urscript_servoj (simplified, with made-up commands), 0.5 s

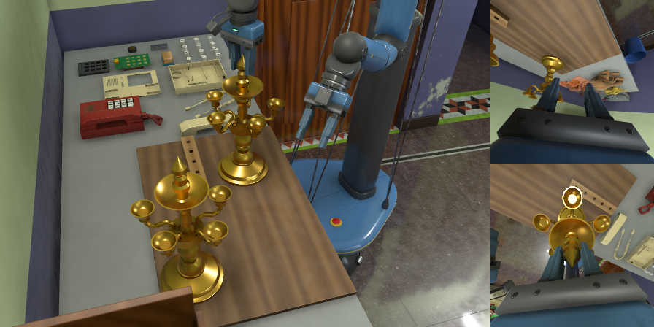R joints -43 55 57 0 -112 -165, 538 209 356, -1 -1 -100, 47 -88 0, 33. L joints 30 -5 125 0 -79 0, 467 439 269, 57 33 -75, -50 87 0, 48. Torso joints 793. Base. Camera 978 1153 955, -32 -68 -66, -90 43 0
right: servoj([-0.7480, 0.9519, 0.9988, -0.0012, -1.9585, -2.8813])
right: rq_move(165)
left: servoj([0.5253, -0.0862, 2.1759, 0.0021, -1.3705, 0.0006])
left: rq_move(126)
set_torso([0.793])
set_base([0.000, 0.000, 0.0000])

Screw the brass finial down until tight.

right: servoj([-0.7473, 0.9539, 0.9931, 0.0029, -1.9547, -2.5006])
right: rq_move(251)
left: servoj([0.5255, -0.0857, 2.1751, 0.0023, -1.3704, 0.0005])
set_base([0.000, 0.000, -0.0001])
